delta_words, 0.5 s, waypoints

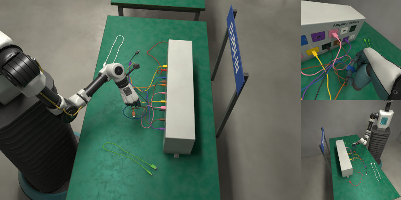R -31 1243 852, 25 96 12, 44 0 -90, 4, tips 18 32 107, 18 57 109, 7 45 63, -10 43 55, -22 42 51. Base. Camera 1344, 3 82 57, 100 -3 0

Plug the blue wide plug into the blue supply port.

R left 1 up 1 away 2 tipaway 0 close 4t499506495i503487492m500500500r500500500l500500500 B567552448
